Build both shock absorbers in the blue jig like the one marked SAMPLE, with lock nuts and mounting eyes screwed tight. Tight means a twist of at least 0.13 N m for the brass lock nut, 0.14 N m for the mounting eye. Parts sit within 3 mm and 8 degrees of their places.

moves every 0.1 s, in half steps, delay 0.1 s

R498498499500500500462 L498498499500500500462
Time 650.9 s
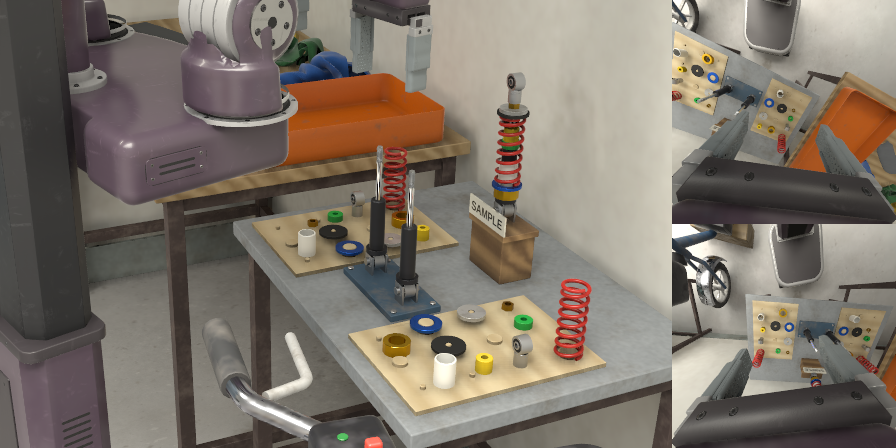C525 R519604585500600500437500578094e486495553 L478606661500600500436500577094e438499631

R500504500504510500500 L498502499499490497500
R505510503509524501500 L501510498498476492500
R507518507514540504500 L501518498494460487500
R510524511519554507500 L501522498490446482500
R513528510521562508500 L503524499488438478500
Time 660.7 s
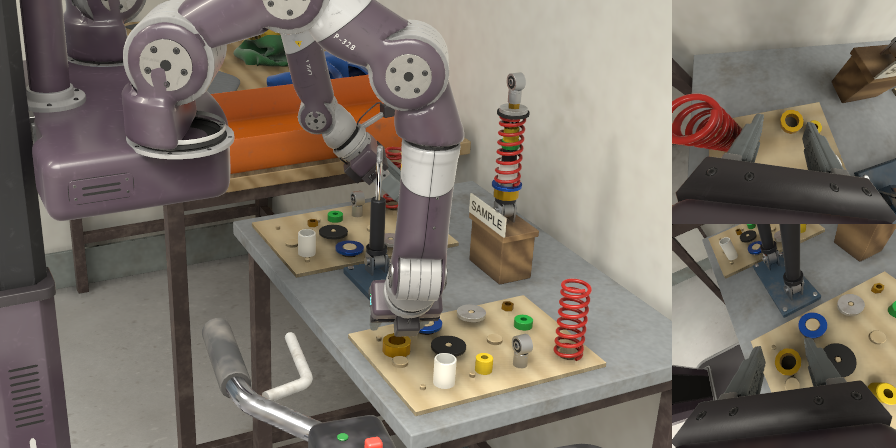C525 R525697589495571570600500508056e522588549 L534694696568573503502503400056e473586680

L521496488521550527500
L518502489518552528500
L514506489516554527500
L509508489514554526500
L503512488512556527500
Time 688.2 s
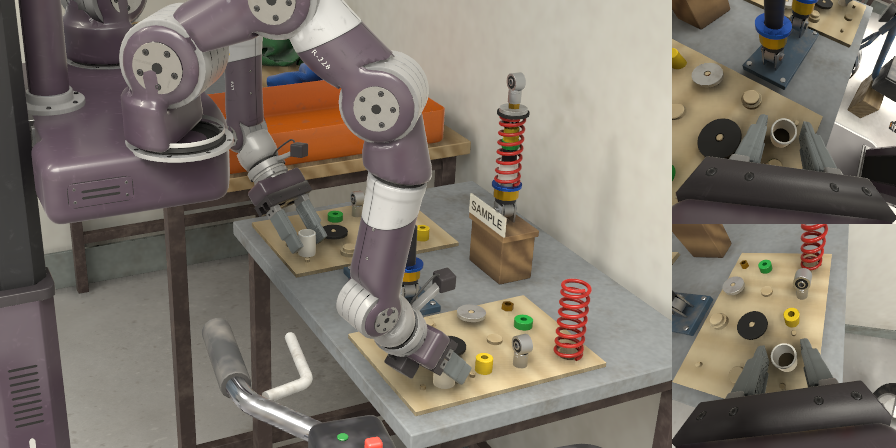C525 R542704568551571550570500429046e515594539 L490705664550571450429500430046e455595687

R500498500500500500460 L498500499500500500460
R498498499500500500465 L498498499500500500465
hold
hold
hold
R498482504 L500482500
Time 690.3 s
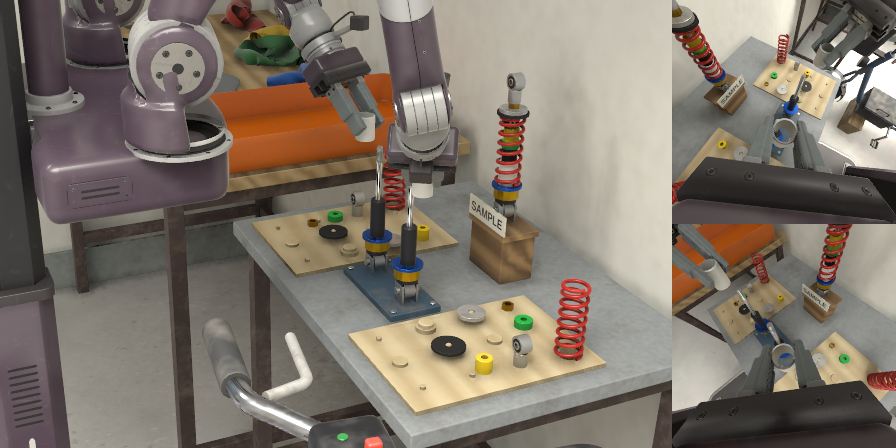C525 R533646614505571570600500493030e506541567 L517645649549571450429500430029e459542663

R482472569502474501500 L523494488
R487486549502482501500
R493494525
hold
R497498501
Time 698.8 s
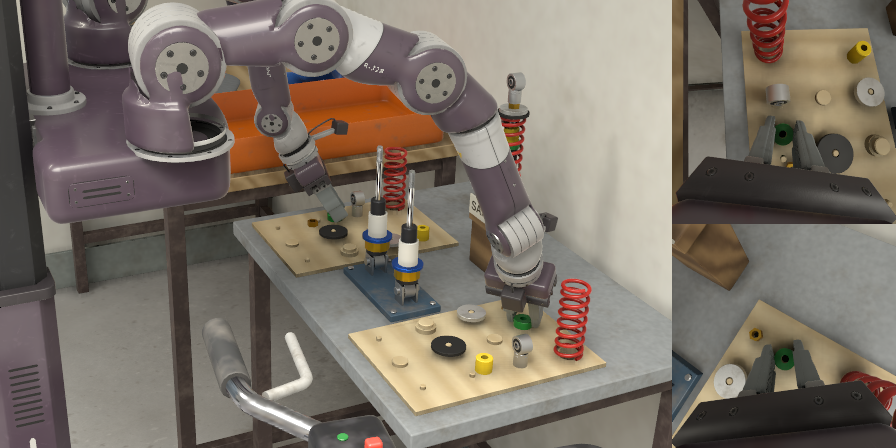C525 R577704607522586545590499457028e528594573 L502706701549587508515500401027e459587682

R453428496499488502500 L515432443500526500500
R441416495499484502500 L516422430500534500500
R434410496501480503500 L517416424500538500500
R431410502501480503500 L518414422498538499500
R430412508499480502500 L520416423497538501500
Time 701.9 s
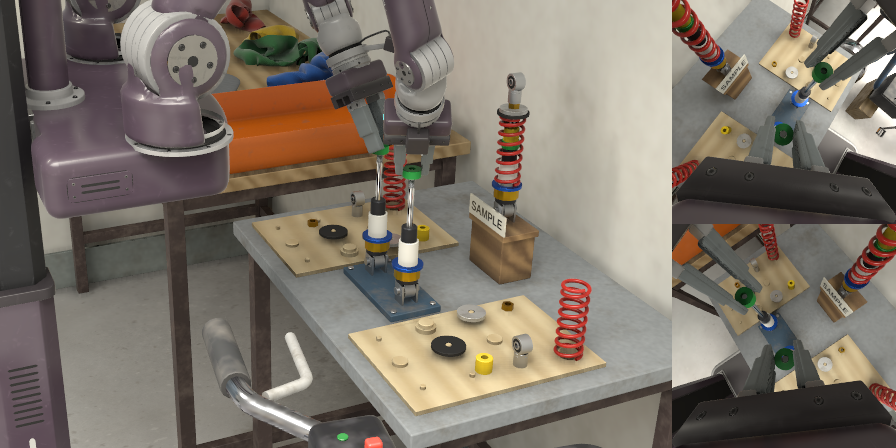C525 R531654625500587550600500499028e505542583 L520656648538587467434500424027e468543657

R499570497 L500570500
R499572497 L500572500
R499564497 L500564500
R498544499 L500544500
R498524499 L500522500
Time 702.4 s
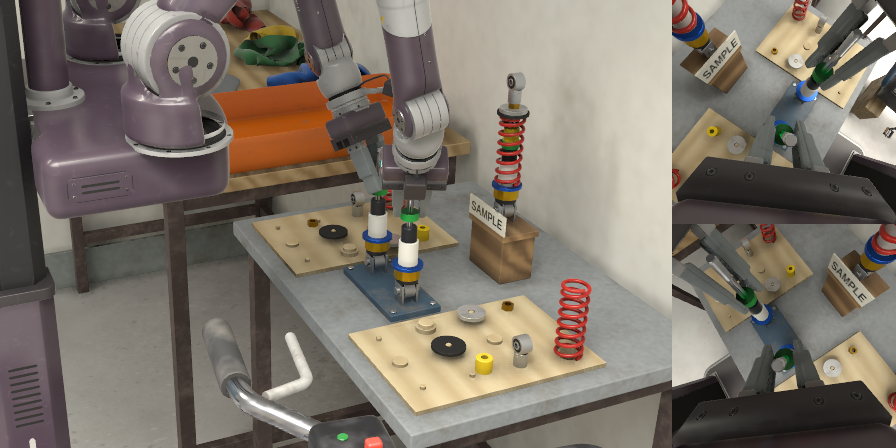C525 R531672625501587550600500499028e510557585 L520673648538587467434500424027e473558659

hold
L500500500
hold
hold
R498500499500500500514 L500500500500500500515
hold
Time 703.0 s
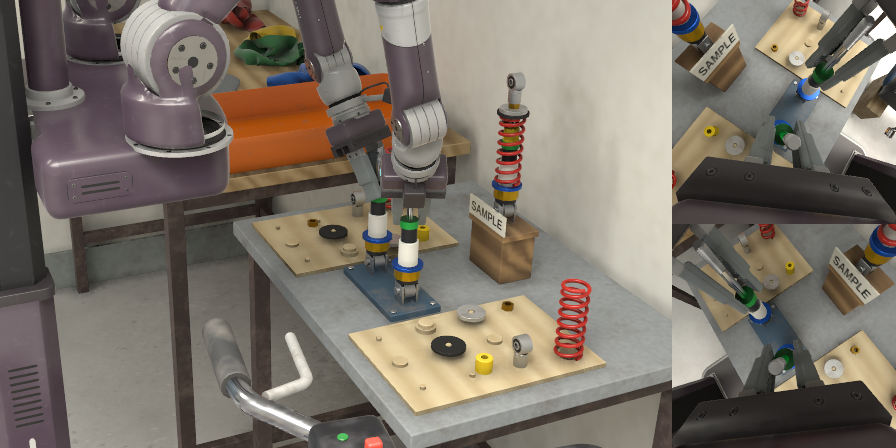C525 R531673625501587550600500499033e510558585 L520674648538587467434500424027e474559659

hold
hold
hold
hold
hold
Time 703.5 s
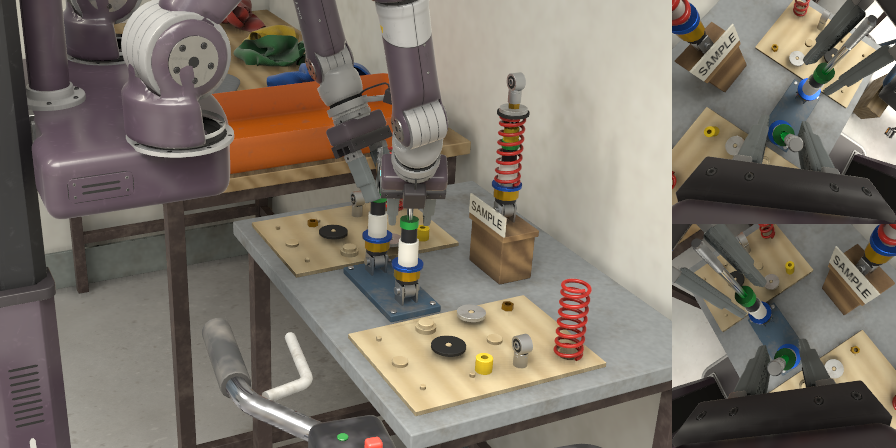C525 R531673625501587550600500499042e510558585 L520674648538587467434500424042e474559659

R499496478 L480496515
R502494452500500500496 L462490531500500500496
R510500430500504500500 L455472541
R518512416500508500500 L465462543
R534528416500512500500 L503494547502500501500
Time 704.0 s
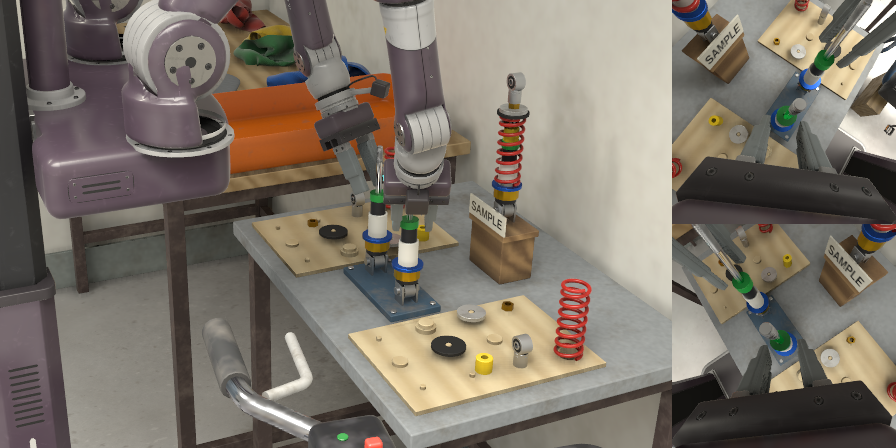C525 R533673611502586550600500496038e513557576 L512669656538586467435500424038e468554665

R546542422500516500500 L544540548
R555550426498520499500 L563564550
R555552428498520499500 L564568553
R550550428498520499500 L562564552
R548548427498522499500 L560562551501498498500
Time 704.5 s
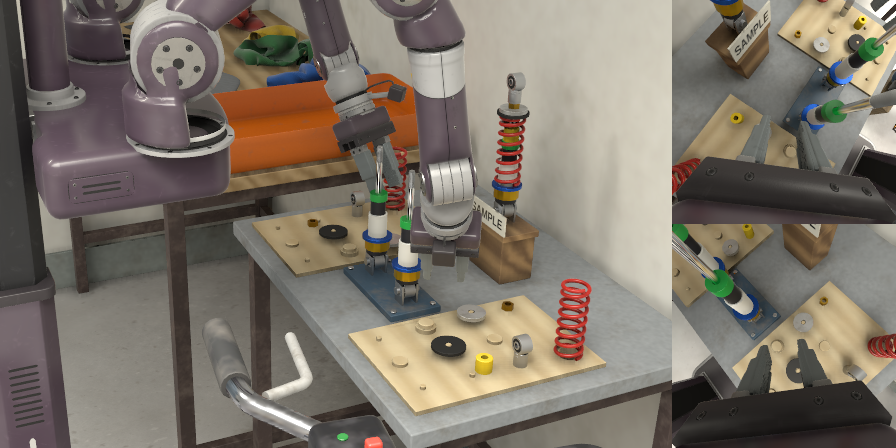C525 R545685594509586550598500482038e521570562 L525682668537587467434499425038e478571674

R549546430498522499500 L559562549
R547544436498518499500 L554558546
R538534449498514499500 L543546537
R524522467499510497500 L528530526
R510510483499506497500 L514514513
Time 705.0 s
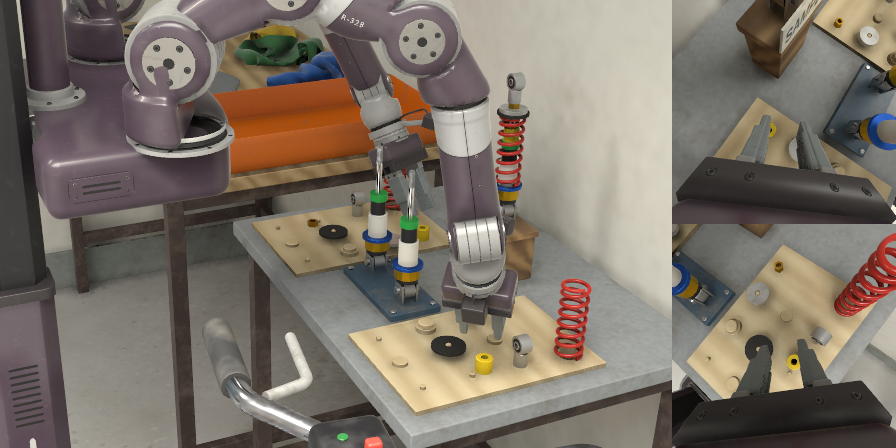C525 R556696578516587547594501467038e525581551 L539697679537587467435499424038e482591678

hold
hold
hold
hold
hold
R497510501 L500510504
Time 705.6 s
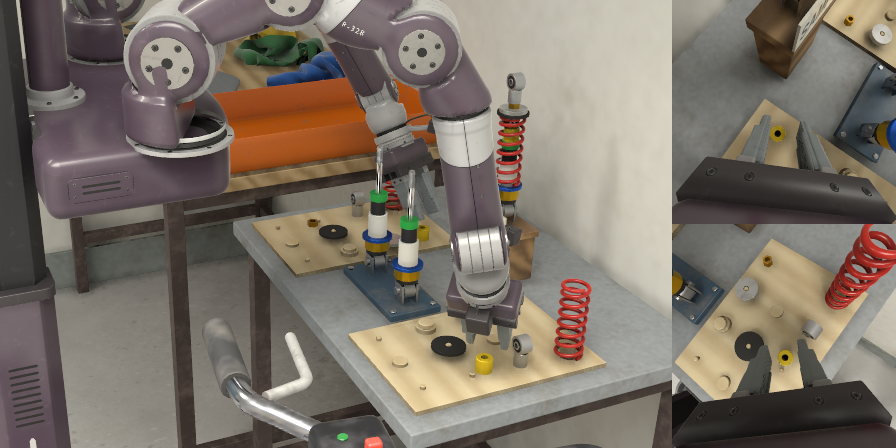C525 R557697576518587547594500465038e525581551 L541698680538587468435500424038e482592678

R495522502 L503522508
R497532503 L503534508
R497536501e513536501 L500536504
R498526499 L497528501500500500500
R496512498 L498514499
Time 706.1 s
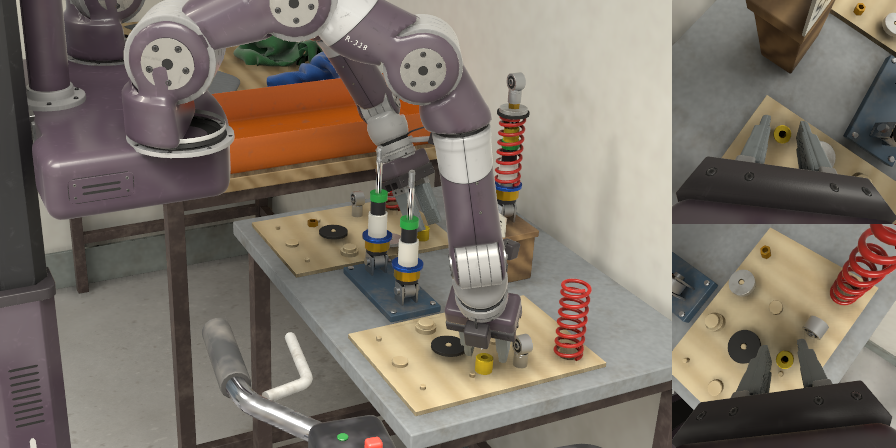C525 R557705577517587547594500465038e527589551 L541707682538587467435500424038e481602678

R498502499
hold
hold
R498498499500500500462 L498498499500500500462
hold
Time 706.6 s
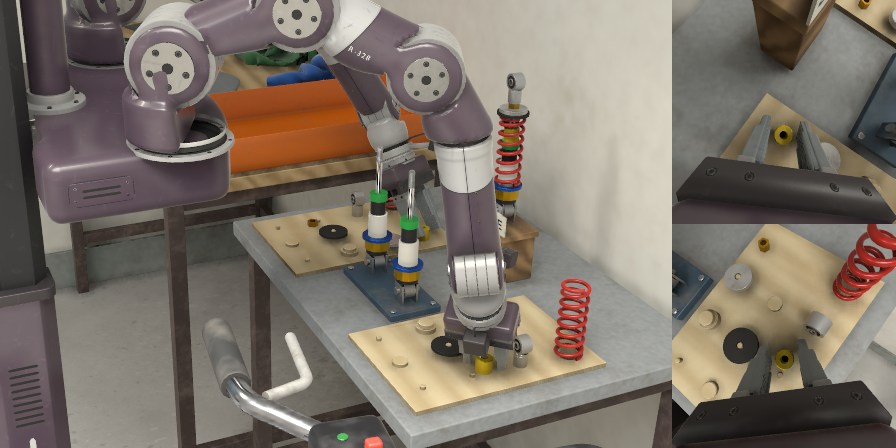C525 R557706576518587547594500465038e527589551 L542707682538587467435500424036e481603678

hold
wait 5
L496498500
hold
hold
hold
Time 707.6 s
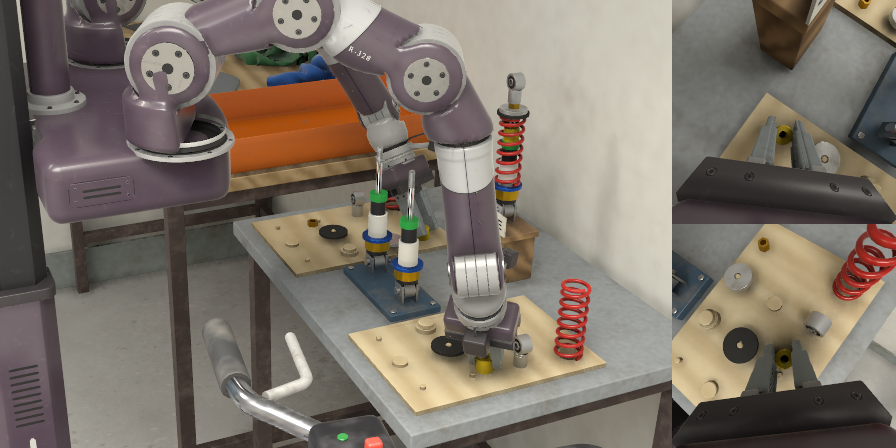C525 R557706576517587547594500465024e527589551 L541707682538587467435500424024e481603678

R496480505 L495480496
R493462510500498500500 L493460492
R481444527500494500500 L485438484
R469432545502490501500 L475424473
R463422558502486501500 L469410466
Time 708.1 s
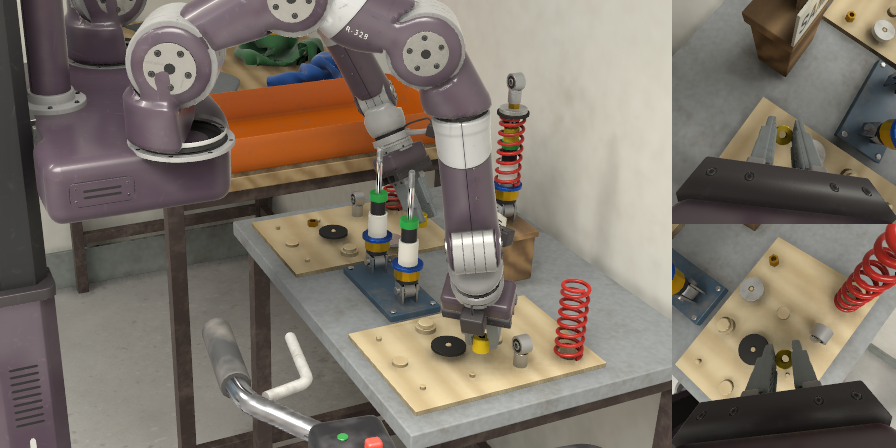C525 R553693583516587548595500470024e525578555 L538693678539587468435501424024e482588678

R458416562500484500500 L466404465
R458414564499484502500 L465402462
R457414566501484503500 L465400462
R458414564502484501500 L465402460
R458414562502482501500 L464402459
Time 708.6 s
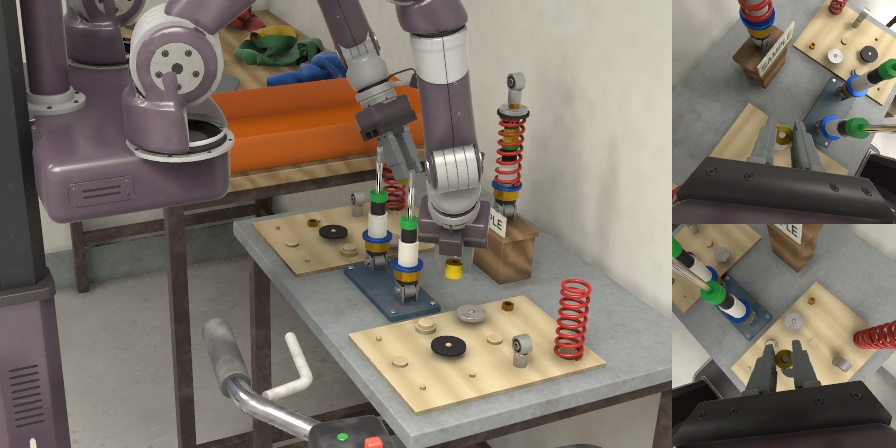C525 R544673598510587549598499481024e517557567 L530670669538587468435501424024e476560671

R458414562501482503500 L464404459
R458414564501484503500 L461406456
R458418562502486501500 L455422449
R461422557502486501500 L449442444
R469438545501488503500 L453468448e472460470
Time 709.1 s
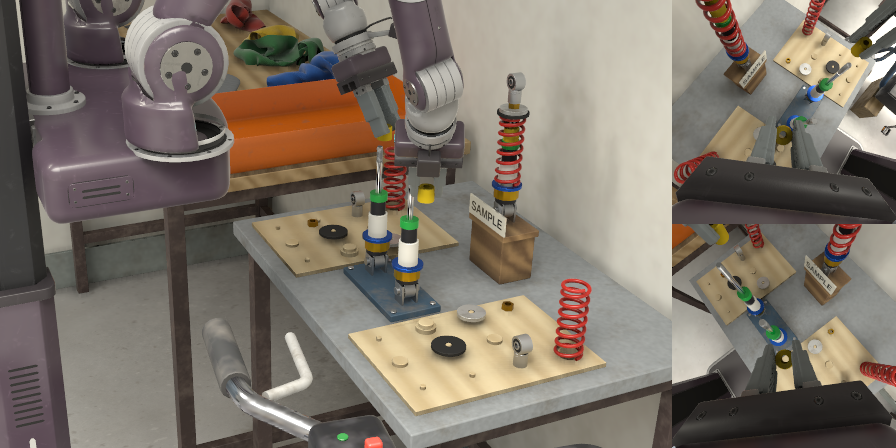C525 R534651614503587550600499495024e505538575 L519649657538587468435501424024e464538661

R480458530501490503500 L465486460e483478479
R490478517 L483496479e493492490
L494498493e497500497
Le500500500
L496498498
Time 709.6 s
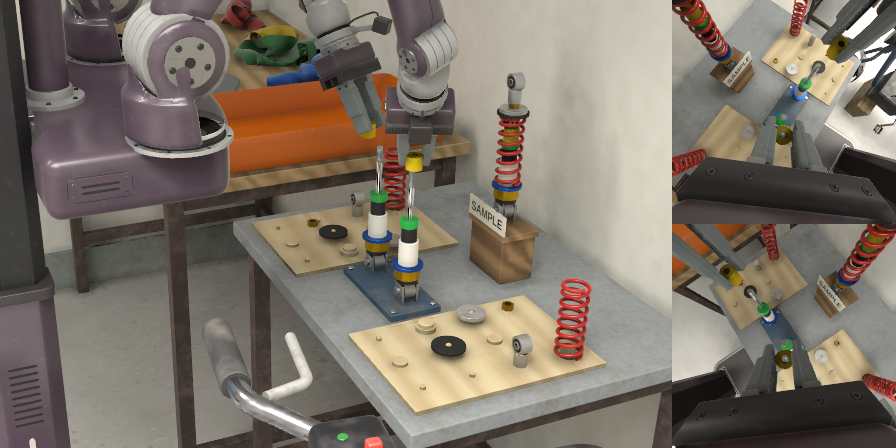C525 R531645619500587550600500499024e503534577 L515647652537587467435500424024e462535658

hold
hold
hold
R499500513 L511500490
R497502527 L520500480
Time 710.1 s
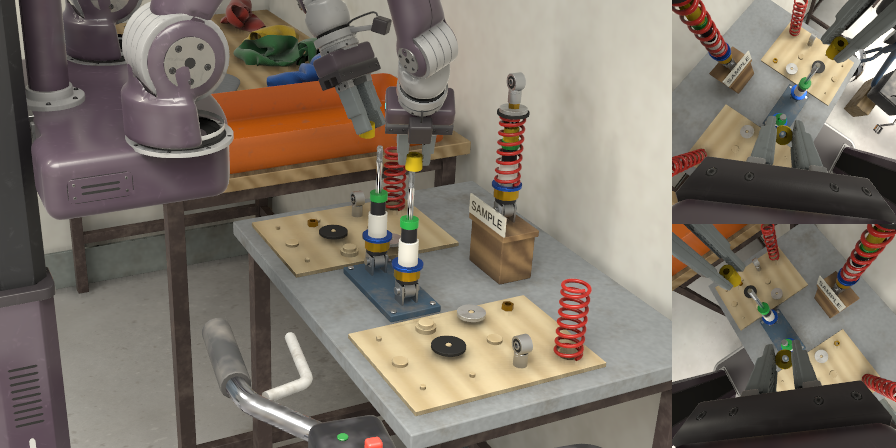C525 R531645620500587550600500499024e503534578 L516647651538587468435500424024e462536658

R498502530 L521502479
R498502523 L516502483499500497500
R497506512 L509504489
R497508503 L502508496
R498510499501500498500 L498510499
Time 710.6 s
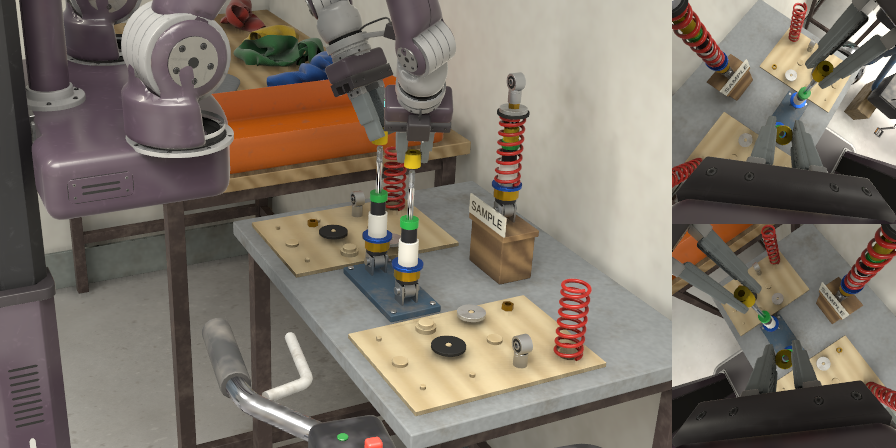C525 R531647625500587550600500499024e503536581 L520649648538586467435500424024e465538656

R498514499 L498514499
R498526499 L498526499
R498540499 L498540499
R498552499 L498552499
R498558499 L498558499
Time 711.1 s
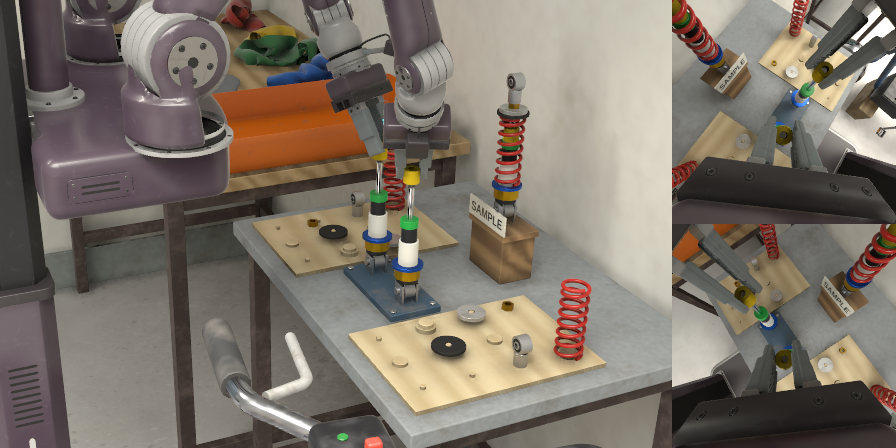C525 R531656625500587550600500499024e506543583 L520658648538586467435500424024e468545657

R499558497 L497558501
R499552497 L497554501
R498536499 L498538499
R496518498 L498520499
R496506498
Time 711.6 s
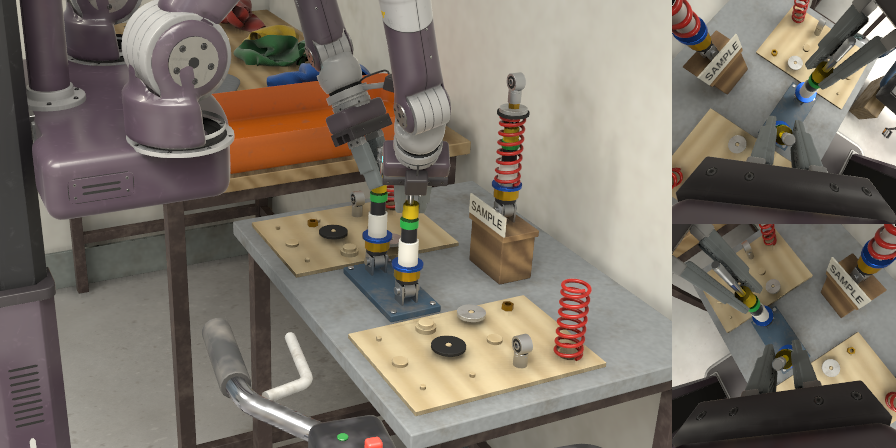C525 R531668625500586550600500499024e510553585 L520670648538586467435500424024e472555658

hold
hold
hold
R498498499500500500515 L498500499500500500514
R498498499500500500514
hold
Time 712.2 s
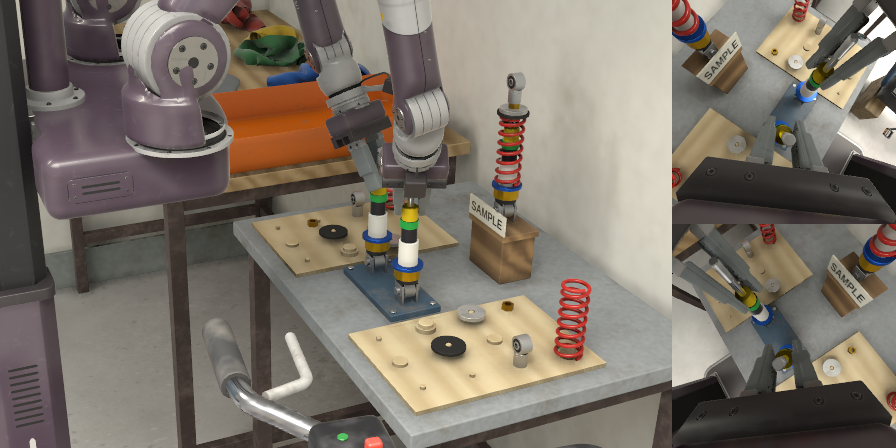C525 R531668625500587550600500499038e510554585 L520670648538586467435500424038e472556658

hold
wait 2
R497494477 L480492515
R501486454500502500520 L466484531500498500520
R519468449500504500500 L473470545
R540460456500506500500 L490462555502498501500
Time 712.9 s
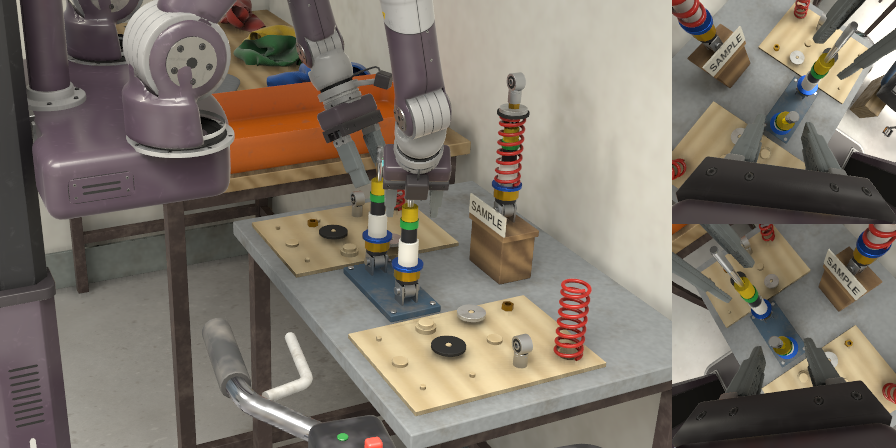C525 R533665618501586550600500498058e510550579 L515667653538586467435500424058e468552662

R566480457498508499500 L509478577502496501500
R584506455498508499500 L521502593
R593518454499508502500 L526516602500496500500
R596518453500508500500 L525518604500496500500
R592516452498508499500 L523516600502496501500
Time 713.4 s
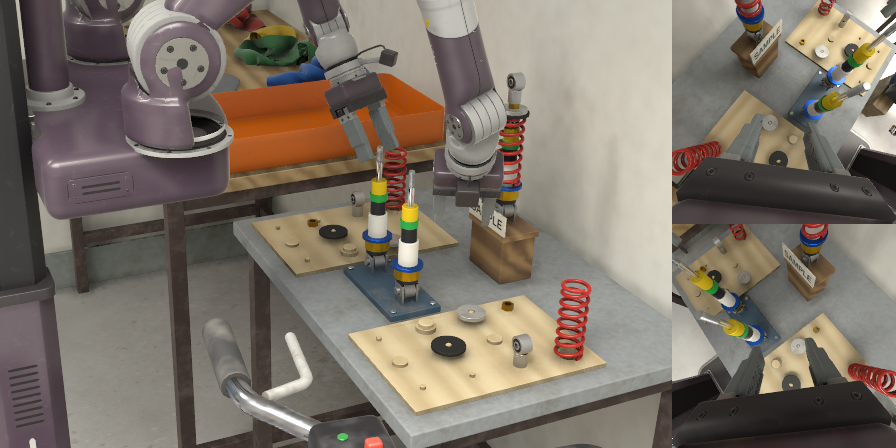C525 R554666606504587550600501491058e521554570 L521667677539586468438500422058e469556676

R590514451499508497500 L523516600502496501500
R590516453501508498500 L523516598501496498500
R591518454501508498500 L523516598501494498500
R591516455498508499500 L524514597
R584514459498508499500 L522514591503496499500
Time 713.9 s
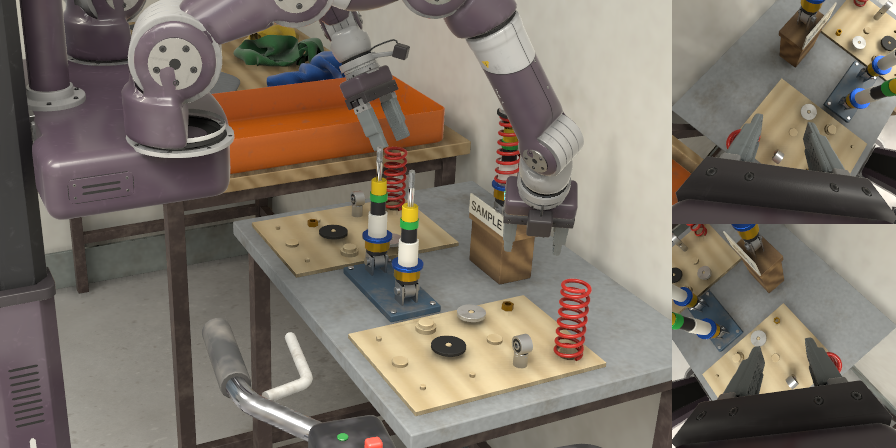C525 R579670593507587549599501485058e530568561 L527672704540586470440499420058e470569690

R565510468501506498500 L516510571503496499500
R544506476 L511506549
R521502488499502497500 L505500522
R506500496499502497500
hold
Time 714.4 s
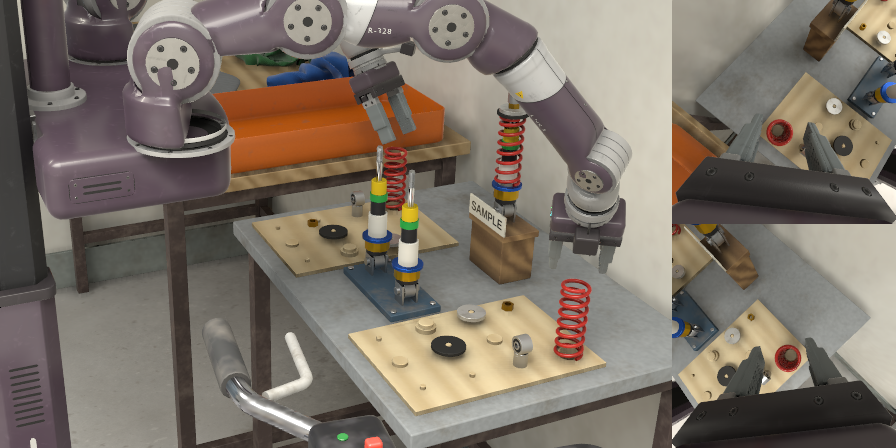C525 R589672588509587549598500482058e533576558 L530674715541587471442500419058e469577695

hold
R498498499
hold
L498498499
hold
L498500499
R499508497 L500510500
R500522496 L502522501
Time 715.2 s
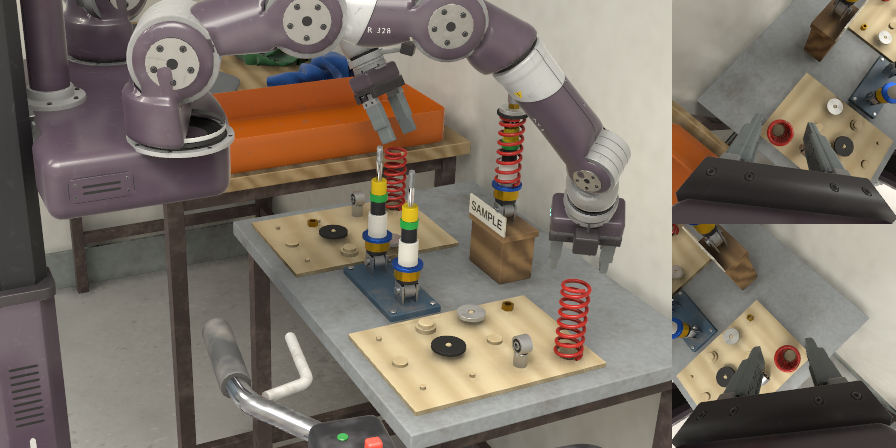C525 R589674587509587549598500482058e533577558 L530676715541587471442500419058e470578695

R499540497 L500538500
R498550499 L500550500
R498554499 L497556501
R498550499 L497552501500498500500
R498536499 L498534499
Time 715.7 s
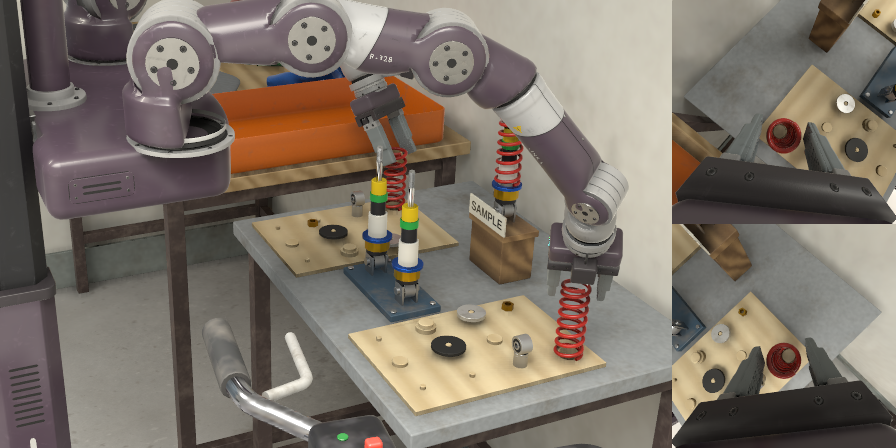C525 R590687587509587549598500482058e533589558 L530689715540587471442500419058e470591695

R498516499 L498516499
hold
R496500498
hold
R498498499500500500460 L499498497500500500460
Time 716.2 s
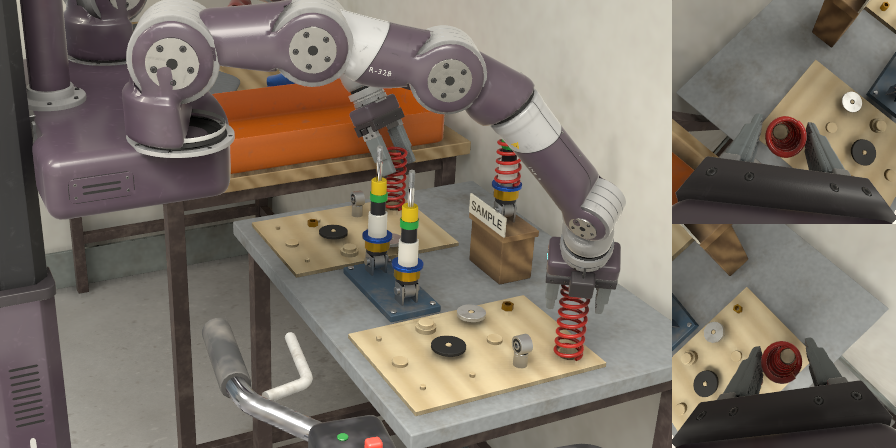C525 R590689587509587549598500482058e533592558 L530690716541587471442500418058e470593695

R498496499500500500460 L499498497500500500460
R498498499500500500460 L498498499500500500460
R498498499502500501490 L498498499500500500490
R497498501502500501490 L498498499500500500490
R496498500500500500490 L498498499500500500490
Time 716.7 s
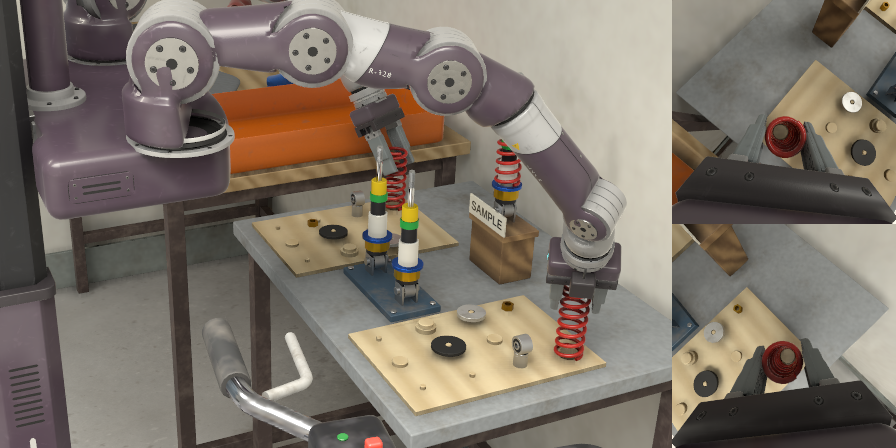C525 R590689587509586549598500482047e533592557 L530690715541587471442500418048e470593695

hold
hold
hold
R498498499
hold
hold
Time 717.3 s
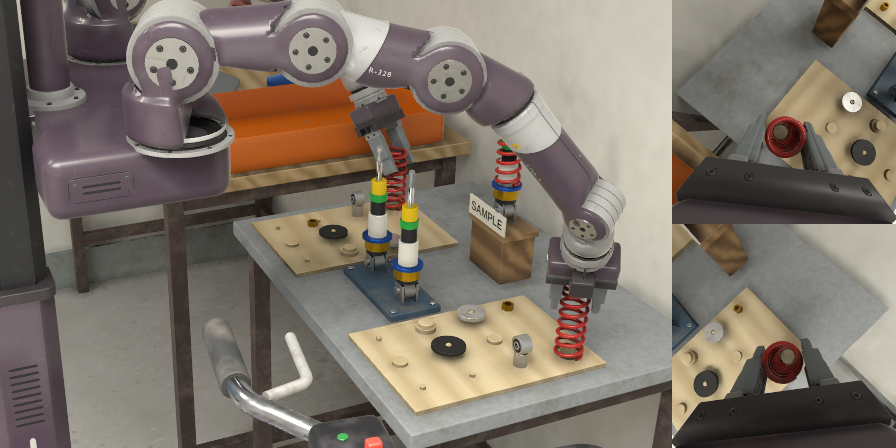C525 R590689587509587549598500482047e533592558 L530690715541587471442500418048e470593695

R495482502 L498482495
R489464506 L497466488
R474446514 L494448471
R456438524 L488438449
R441428533 L486428434
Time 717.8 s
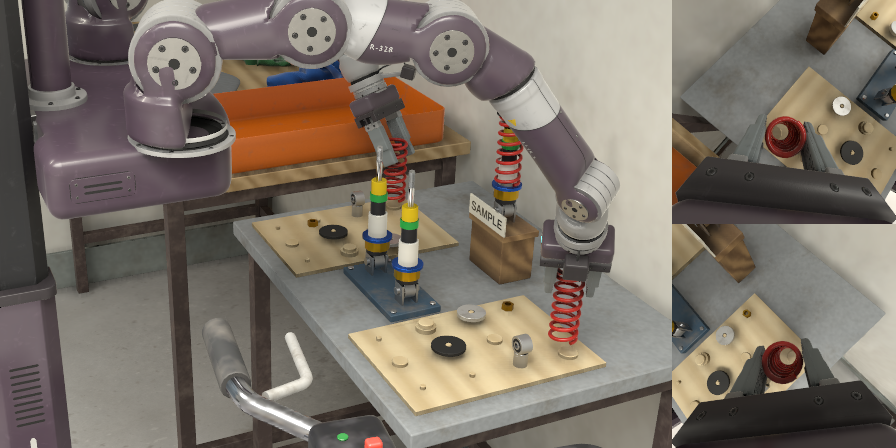C525 R585680590510587549598500481047e532578560 L530681710541587472443500418048e471580693

R434424538 L486424425
R436422539 L486424424
R435422541 L486422424
R435422541 L486424425498502499500
R435422541 L486422424
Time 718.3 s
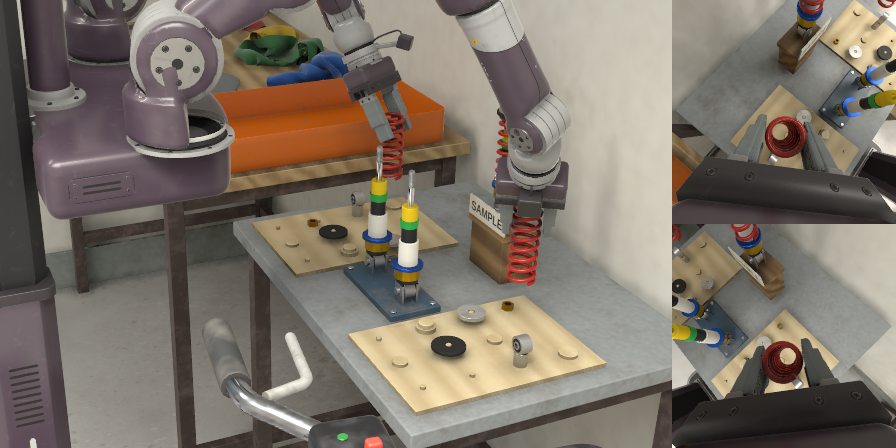C525 R568660601510587549598499481047e523554566 L526662691541587472443501418048e469555681

R433422540 L486422424
R433422540 L486422424
R435422541 L486424424
R435422541 L486424424
R433424540 L487426422
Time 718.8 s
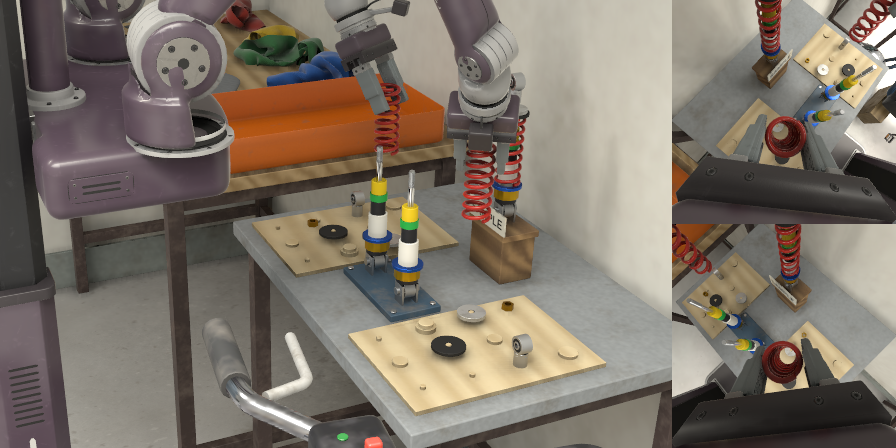C525 R550638613510587549598499481047e507534572 L523640669541587472442501418048e462536667

R431430541 L487430422
R427444546 L485444416
R427458546 L486460415
R440476536 L488476429
R457488527 L492488450
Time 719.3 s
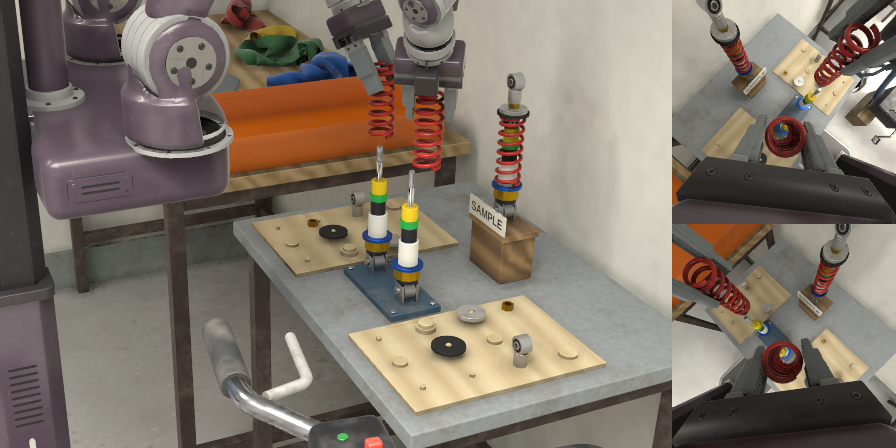C525 R533628623510587549598500481047e492523575 L520629650541587472442501418048e455525653

R478496514 L495496473
R493496506
hold
hold
hold
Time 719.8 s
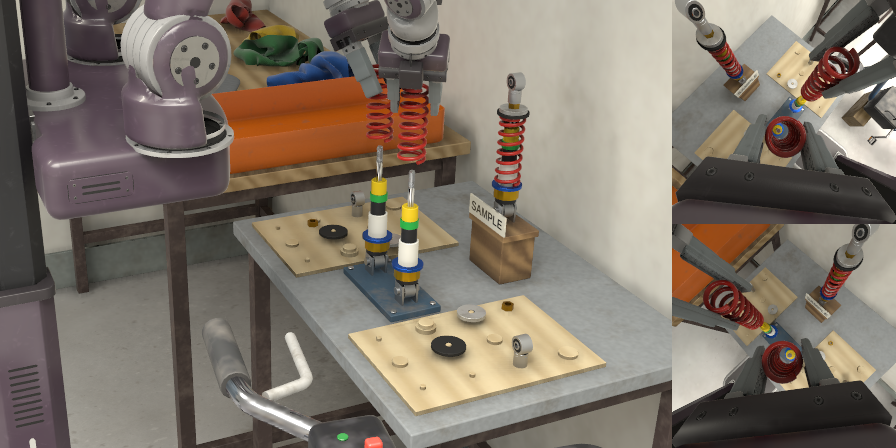C525 R532628625509587549598500482047e490522576 L520629648541587471442500419048e454524652

hold
hold
hold
R499508497 L499506502
R498522495 L499518502
R500546496 L499544502498500499500
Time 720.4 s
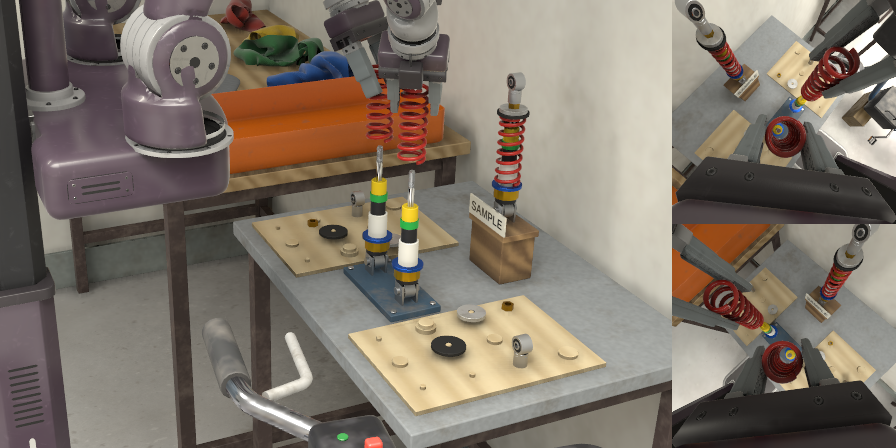C525 R532630624509587549598500482047e491524576 L520631648541587471442500419048e455526652

R499566497 L500566500
R499570497 L500570500
R496562498 L498562499
R496552498 L496552500
R496544498 L496544500
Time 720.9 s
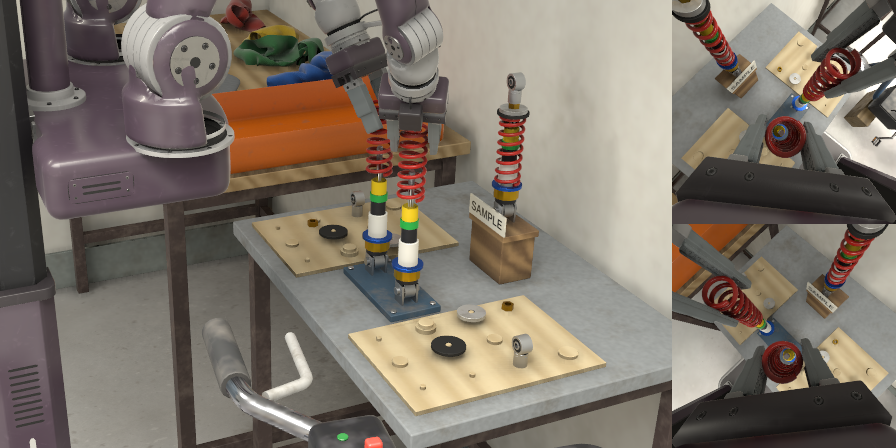C525 R532647624509587549598500482047e498536580 L520649648541586470442500419048e463538655

R497538497 L496538498
R497534497 L496534498
R498534499 L498534499
R498538499 L498538499
R496534498 L498534499
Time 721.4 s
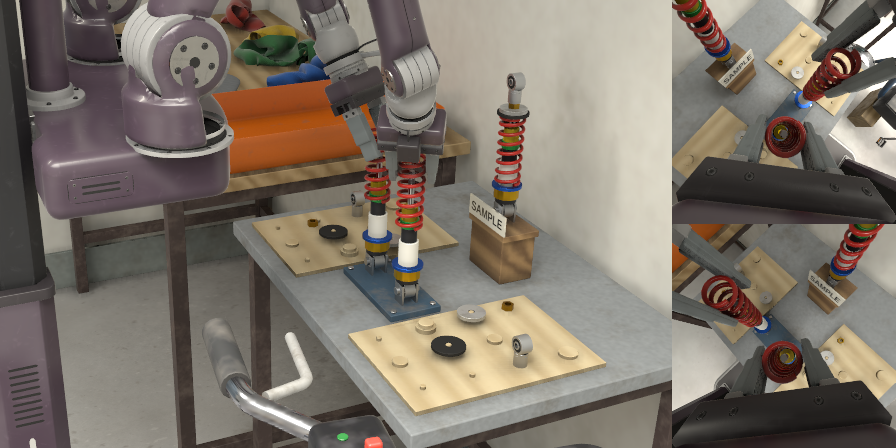C525 R532657624509587549598500482047e502545582 L520658648540587470442500419048e466547656

R498528499 L498530499
R496538498 L498538499
R496548498 L497546501
R499540497 L497538501
R499524497 L498524499
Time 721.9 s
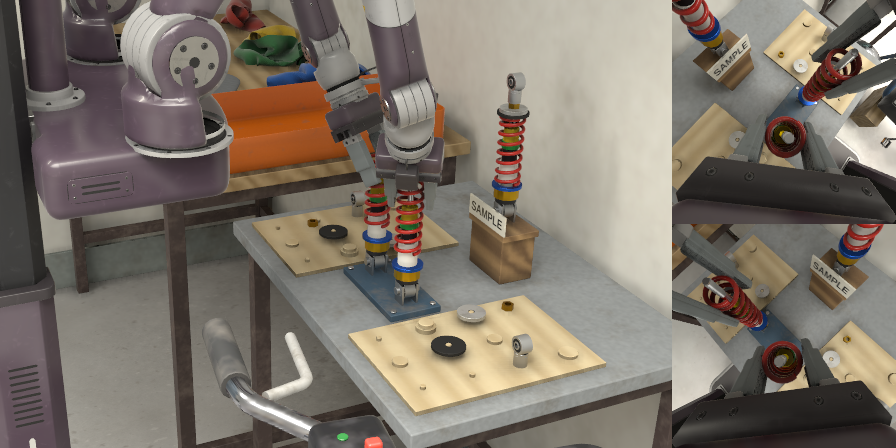C525 R532668624509587549598500482047e504555584 L520669648540587470442499419048e469556657

R496510498 L496510498
R496500498
hold
hold
R498498499500500500514 L498500499500500500514
